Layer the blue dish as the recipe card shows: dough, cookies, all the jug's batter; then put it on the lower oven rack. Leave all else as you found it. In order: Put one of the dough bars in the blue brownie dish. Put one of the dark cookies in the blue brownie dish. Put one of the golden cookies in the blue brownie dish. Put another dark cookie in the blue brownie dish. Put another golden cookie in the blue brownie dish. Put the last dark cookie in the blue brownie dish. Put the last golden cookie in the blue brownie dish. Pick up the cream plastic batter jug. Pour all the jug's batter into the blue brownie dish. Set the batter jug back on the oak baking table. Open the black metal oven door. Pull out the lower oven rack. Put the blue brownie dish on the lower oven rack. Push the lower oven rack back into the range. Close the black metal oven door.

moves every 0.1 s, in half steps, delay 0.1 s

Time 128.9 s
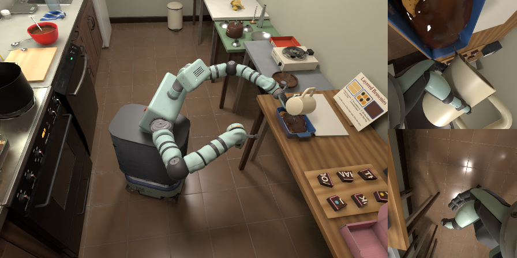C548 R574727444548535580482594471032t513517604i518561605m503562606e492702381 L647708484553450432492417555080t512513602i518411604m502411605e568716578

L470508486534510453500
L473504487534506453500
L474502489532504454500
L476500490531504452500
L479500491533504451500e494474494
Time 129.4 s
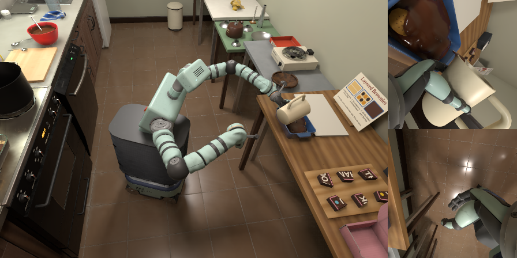C548 R574727444548534580482594471032t513517604i518561605m503562606e492702381 L639711480526458413456415528080t511513602i517411604m502411605e567713579

L480498492534504453500e497474490
L481492494532506454500e498484492
L481488494532508454500e502498492
L483482498535510454500e502500495
L487478500535510454500e502502495
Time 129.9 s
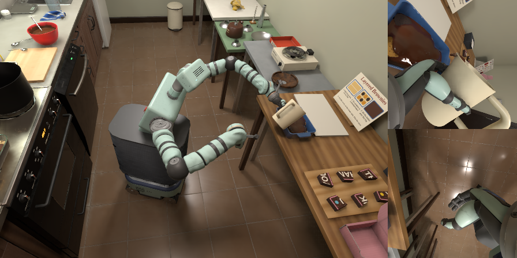C548 R574728444548534580482594471032t513517604i518561605m503562606e492702381 L634711477505482402421439507080t510513602i517411604m502411605e566706579

L488476502533510455500
L490478503532510454500
L494480506534510453500
L497480506532508454500
L498480508528506458500
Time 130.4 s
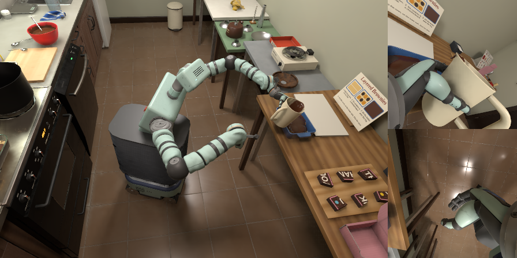C548 R574728444548535580482594471032t513517604i518561605m503562606e492702381 L633707478495516401402478502080t510513602i517411604m502411605e565705579

L497484506522504468500
L498490505514504479500
L497494504506502490500
L496496502501500497500
hold
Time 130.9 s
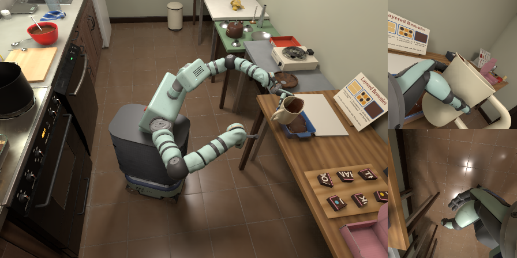C548 R574728444548535580482594471032t513517604i518561605m503562606e492702381 L633706479497532405400500503080t510513602i517411604m502411605e565704579

hold
hold
hold
hold
hold
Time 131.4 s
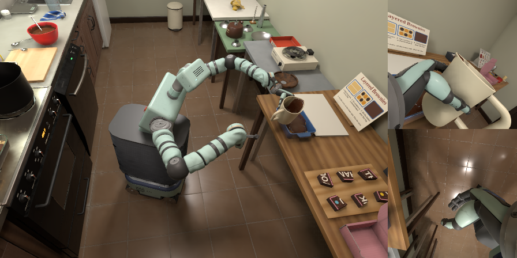C548 R574728444548535580482594471032t513517604i518561605m503562606e492702381 L633706479497531405400500503080t510513602i517411604m502411605e565704579

hold
hold
hold
hold
hold
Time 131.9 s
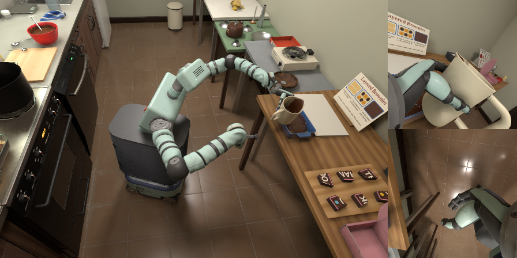C548 R574728444548535580482594471032t513517604i518561605m503562606e492702381 L633706479497531405400500503080t510513602i517411604m502411605e565704579

hold
hold
hold
hold
hold
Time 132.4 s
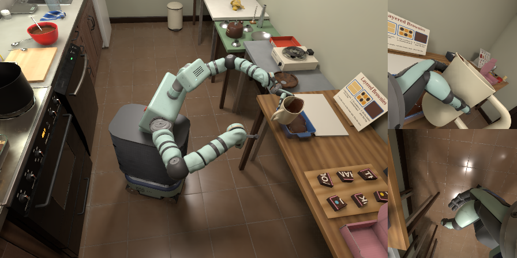C548 R574728444548535580482594471032t513517604i518561605m503562606e492702381 L633706479497531405400500503080t510513602i517411604m502411605e565704579

hold
hold
hold
hold
hold
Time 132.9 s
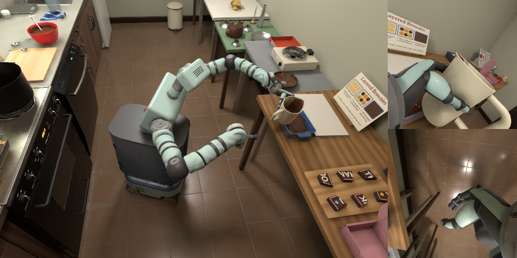C548 R574728444548535580482594471032t513517604i518561605m503562606e492702381 L633706479497531405400500503080t510513602i517411604m502411605e565704579

hold
hold
hold
hold
hold
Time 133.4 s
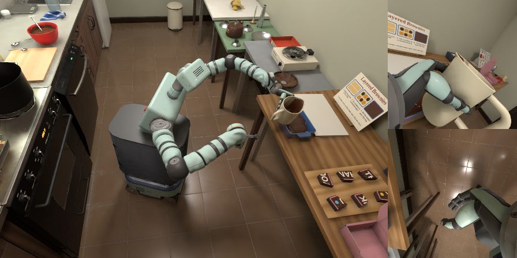C548 R574728444548535580482594471032t513517604i518561605m503562606e492702381 L633706479497531405400500503080t510513602i517411604m502411605e565704579

hold
hold
hold
hold
B501500499
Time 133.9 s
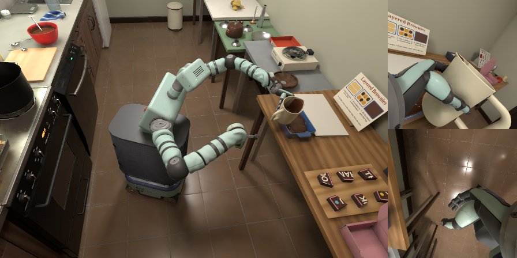C548 R574728444548535580482594471032t513517604i518561605m503562606e492702381 L633706479497531405400500503080t510513602i517411604m502411605e565704579

B507501496
B517502492
B527503486
B536504480
B545504476
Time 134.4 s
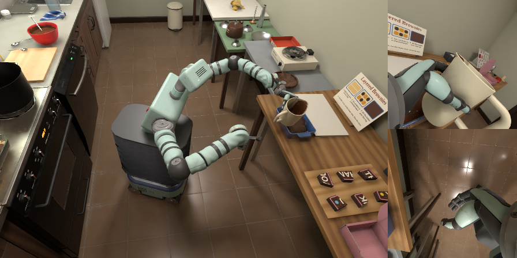C548 R580727438551535579481594471032t513517604i518561605m503562606e498702378 L640706472494531405400500507080t510513602i517411604m502411605e579705572

B550504474
B552505473
B552505472
B551505473
B547505476
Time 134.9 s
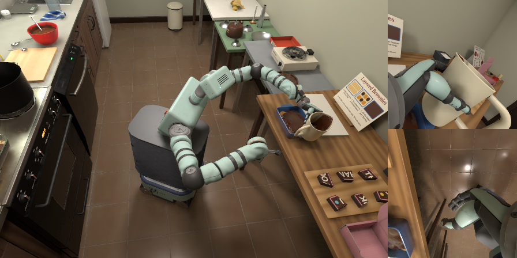C548 R600728420559535573478594473032t513517604i518561605m503562606e512702368 L664706447484531406401500517080t510513602i517411604m502411605e613704553

B540504479
B531503483
B521502489
B509501495
hold
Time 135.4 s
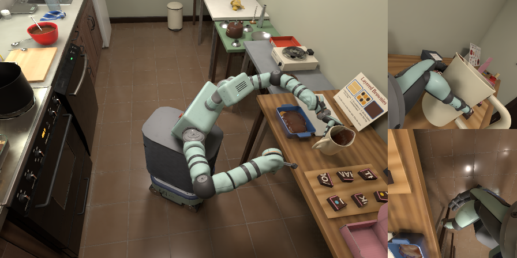C548 R611728407564535569476594475032t513517604i518561605m503562606e518702362 L677706430478532408403500524080t510513602i517411604m502411605e630704542

hold
hold
hold
hold
hold
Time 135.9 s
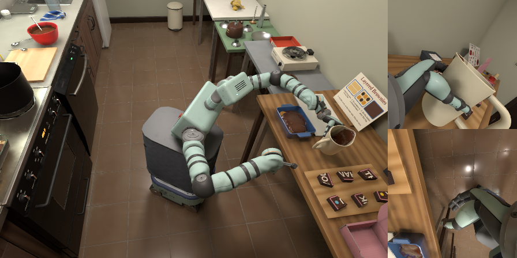C548 R611728407564535569476594475032t513517604i518561605m503562606e518702362 L676706430478531408403500523080t510513602i517411604m502411605e629705542

hold
hold
hold
hold
hold
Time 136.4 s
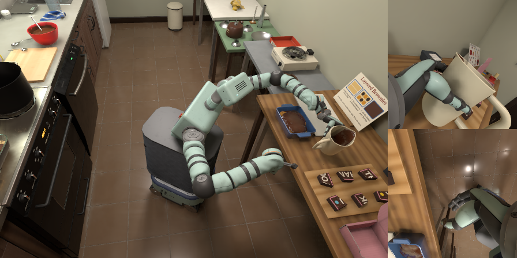C548 R611727407564535569476594475032t513517604i518561605m503562606e518702362 L676706430478531408403500523080t510513602i517411604m502411605e629705542

hold
hold
hold
hold
hold
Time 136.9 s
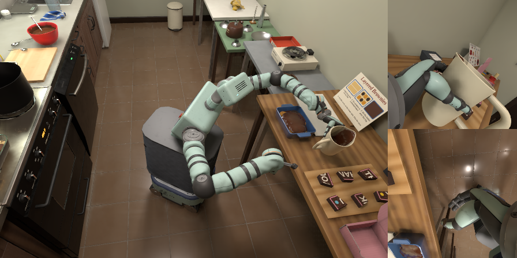C548 R611727407564535569476594475032t513517604i518561605m503562606e518702362 L676706430478531408403500523080t510513602i517411604m502411605e629704542

hold
hold
hold
hold
L496498502
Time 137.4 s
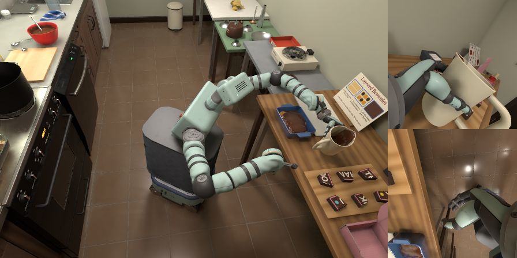C548 R611728407564535569476594475032t513517604i518561605m503562606e518702362 L676706430478531408403500523080t510513602i517411604m502411605e629704542

L496508502
L496522502
L498540501503500501500
L500554500
L500558500501500502500
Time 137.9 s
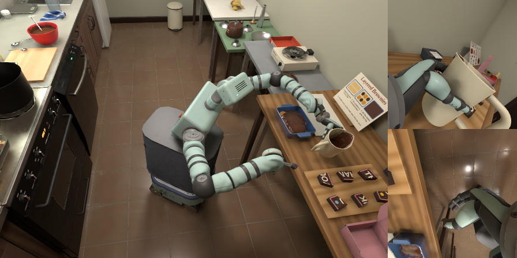C548 R611728407564535569476594475032t513517604i518561605m503562606e518702362 L676713430478532408403499523080t510513602i517411604m502411605e630708542

L498550501501500502500
L496536502503500501500
L496524505
L495514507
L496508509e500502500
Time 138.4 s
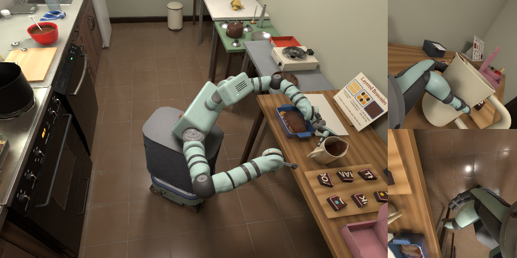C548 R611727407564534569476594475032t513517604i518561605m503562606e518702362 L677725430477534409403498523080t510513602i517411604m502411605e631712543

L498504513
L498504513
L499504512
L500504513
L500504513
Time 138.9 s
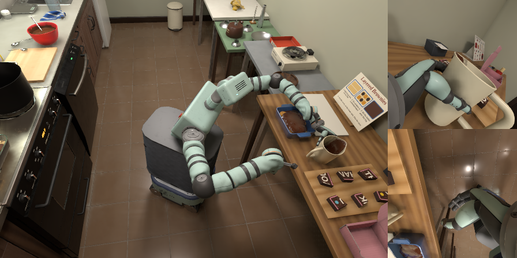C548 R611727408564535569476594475032t513517604i518561605m503562606e518702362 L678727433477533408403498523080t512513602i517411604m503412605e631712545

L499504512
L498506510
L498506510
L498504508
L496502505
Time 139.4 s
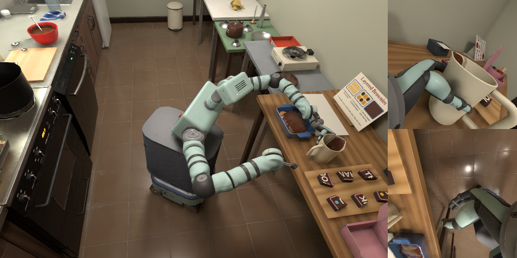C548 R611728408564535569476594475032t513517604i518561605m503562606e518702362 L679729436477533408403498523080t513513602i517411604m503413605e631713547

L495502503
hold
hold
hold
hold
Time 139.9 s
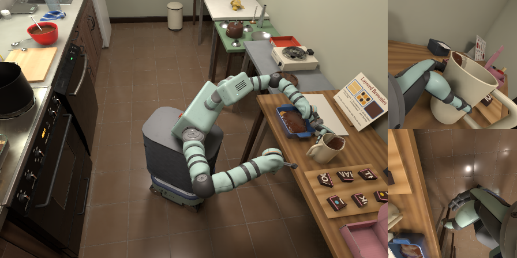C548 R611727408564535569476594475032t513517604i518561605m503562606e518702362 L679729437477533408403498523080t513513602i517411604m503413605e631713548

hold
hold
hold
hold
hold
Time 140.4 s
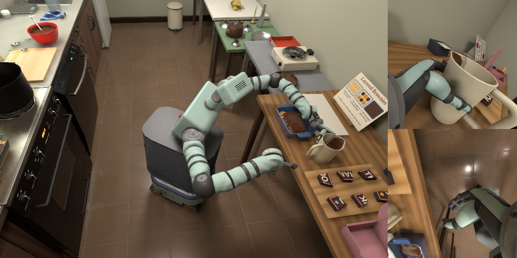C548 R611727408564535569476594475032t513517604i518561605m503562606e518702362 L679729437477533408403498523080t513513602i517411604m503413605e631713548

hold
hold
Lt500472505i500518504m500514500
Lt500494502i500504501m500503500
Lt500501500i500499500m500499500
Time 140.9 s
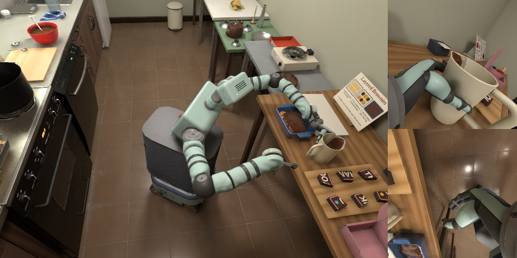C548 R611727408564535569476594475032t513517604i518561605m503562606e518702362 L679729436477533408403498523080t513514602i517411604m503413605e631713548

Li500499499m500498500
Lt501500500i500498499m500498500
Lt501500500i500497498m500497500
Lt501503498i500492494m500493497
Lt501508495i500485490m500489494
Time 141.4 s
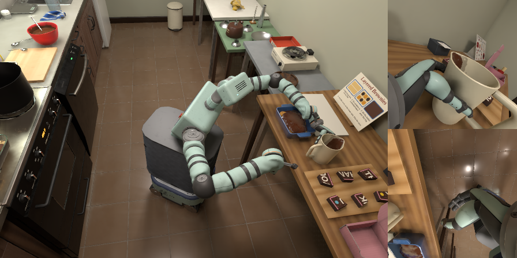C548 R611727408564535569476594475032t513517604i518561605m503562606e518702362 L679730436477533409403498524080t513518600i517408603m503410605e631713548

Lt500511492i500485488m500488492
Lt499507495i501490493m500490494
Lt497502497i501498498m500494496
Lt500499499i500503502
Lt500499500i500503502
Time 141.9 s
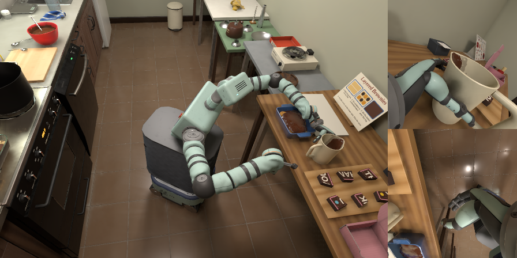C548 R611727407564535569476594475032t513517604i518561605m503562606e518702362 L679729436477533409403498524080t512527594i518394593m503395596e631713548

hold
hold
hold
hold
hold
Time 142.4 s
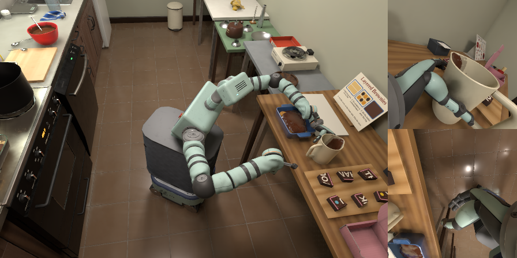C548 R611727408564535569476594475032t513517604i518561605m503562606e518702362 L679729436477533409403498524080t512526594i518396594m503395596e631713548

L496500500
hold
hold
L498494513
L501490527
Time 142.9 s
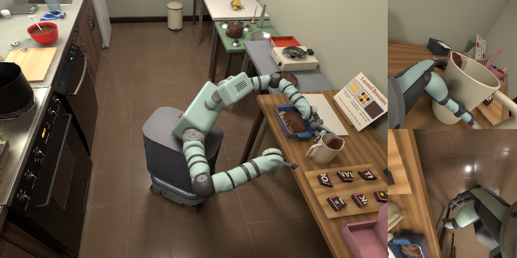C548 R611727407564535569476594475032t513517604i518561605m503562606e518702362 L679730436477533409403498524080t512526594i518396594m503395596e631714548

L506486545
L509478556
L509458556
L507438548t500498501i500502501m500503502
L504420537t500493505i500507506m500509506
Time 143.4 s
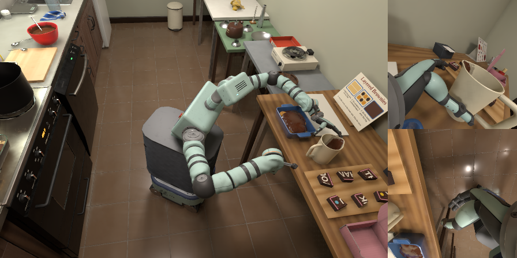C548 R611727408564535569476594475032t513517604i518561605m503562606e518702362 L682723449477533409403498523080t512526594i518396594m503395596e629714558

L502404526t500489507i500510507m500512508
L501400515i500511508m500511507e495464487
L499408507t500493503m500506503e496464480
L497428504500498500500t500496503i500505503m500504502e499478480
L496452502i500502501m500501500
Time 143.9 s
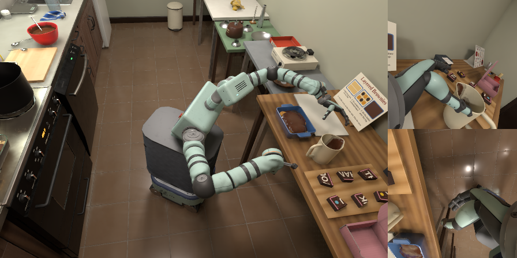C548 R611727408564534569476594475032t513517604i518561605m503562606e518702362 L683698454477534409403498524080t512514601i518408603m503408604e627705557

L498476501t500499500i500507503m500504501
L498490501t500499500i500501500m500501500
Lt500499501
Lm500499500
Lm500499500
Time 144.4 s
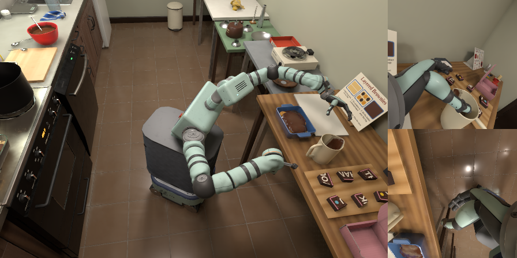C548 R611727408564535569476594475032t513517604i518561605m503562606e518702362 L683694454478534408403498523080t512512602i518411604m503410605e627704556

hold
hold
L499496503
hold
L498498501
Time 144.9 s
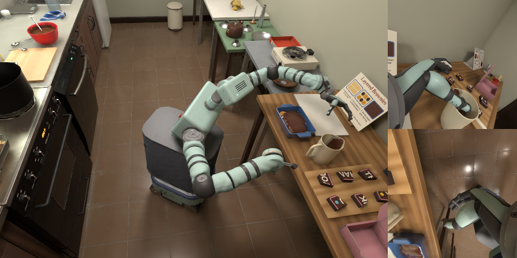C548 R611727408564535569476594475032t513517604i518561605m503562606e518702362 L683694455478533408403498523080t512511603i518410603m503410605e627704556

hold
hold
hold
L494498501503504494500
L488502504508508485500
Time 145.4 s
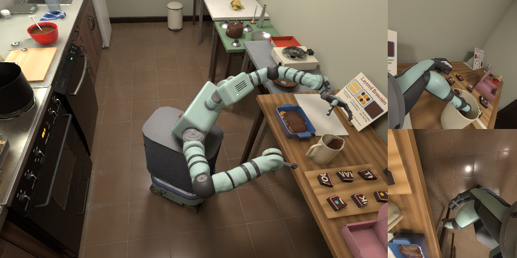C548 R611727408564535569476594475032t513517604i518561605m503562606e518702362 L683694454478534409403498523080t512511603i518410603m503410605e627705556

L482508505515510476500
L477512508521516466500
L473514512527522456500
L470518516533526446500
L467522520537532437500e498506510
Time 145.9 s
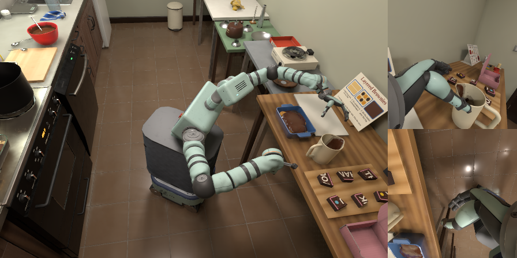C548 R611727408564535569476594475032t513517604i518561605m503562606e518702362 L678699457479558421411522540080t512511603i518410603m503410605e627706559

L467522524539538429500e498506510
L469522530542542421500e499510512
L470522534545546415500e499510512
L475520538548550411500
L479516541550556406500
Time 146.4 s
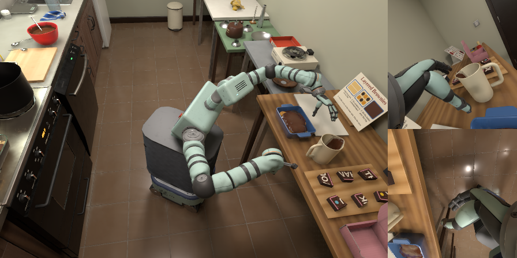C548 R611728408564535569476594475032t513517604i518561605m503562606e518702362 L671707466513588455465547581080t512511603i518410603m503410605e626708565

L481510542550560403500
L484504542552562402500
L486498541552562402500
L487494539550564403500
L486488534551564405500
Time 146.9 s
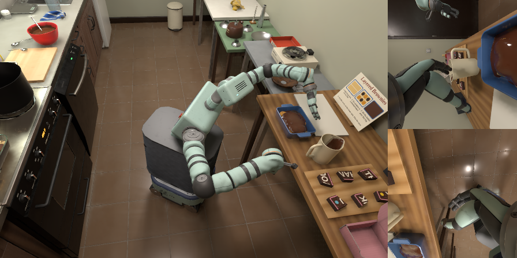C548 R611727408564535569476594475032t513517604i518561605m503562606e518702362 L669709477570564470544495590080t512511603i518410603m503410605e624711571

L485484531552562409500
L483484527551560416500
L484484525547556423500
L482484521544552429500
L482484517541548437500
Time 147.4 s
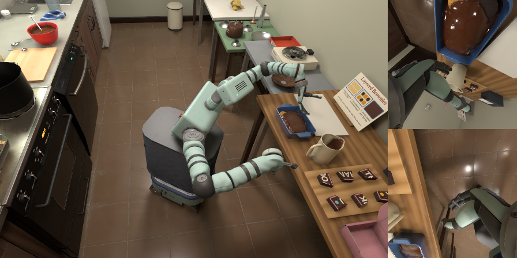C548 R611727408564535569476594475032t513517604i518561605m503562606e518702362 L665704484580519442546420538080t512511603i518410603m503410605e621711576

L481488512537542446500
L481490512533536455500
L485492510526530464500
L488492507520522474500
L491494505514514484500
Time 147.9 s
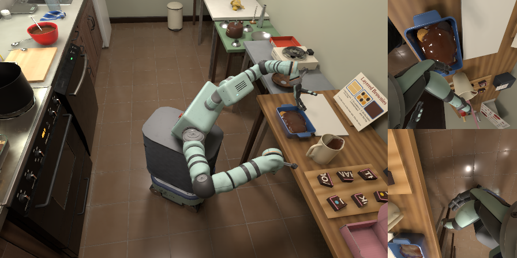C548 R611727408564535569476594475032t513517604i518561605m503562606e518702362 L660701487560508421511401498080t512511603i518410603m503410605e619711579

L495496503507506492500
hold
hold
hold
hold
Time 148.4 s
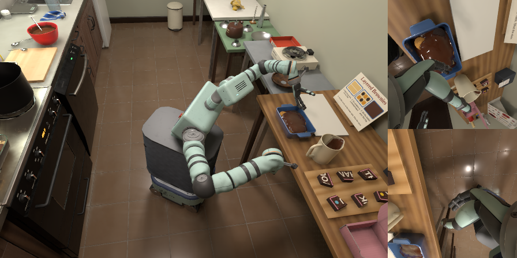C548 R611727408564535569476594475032t513517604i518561605m503562606e518702362 L659701487557509419505400492080t512511603i518410603m503410605e619711579

hold
Lt500499500
Li500501501m500501501
hold
Lm500501500
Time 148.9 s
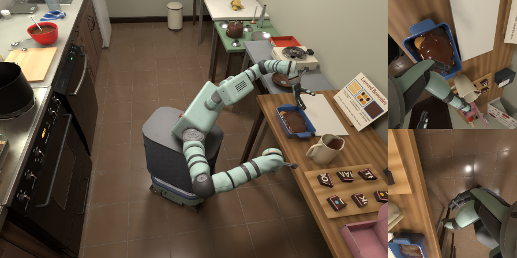C548 R611727408564535569476594475032t513517604i518561605m503562606e518702362 L659701487558509419505400492080t512510603i518410604m503410605e619711579

hold
hold
hold
hold
hold
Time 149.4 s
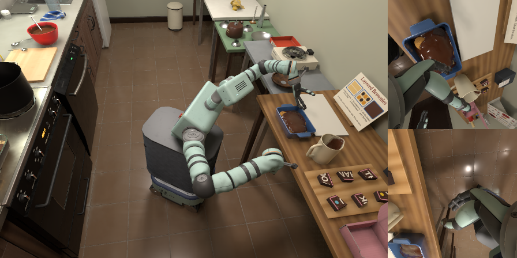C548 R611727408564535569476594475032t513517604i518561605m503562606e518702362 L659701487558509419505400492080t512510603i518411604m503411605e619711579

hold
hold
hold
hold
hold
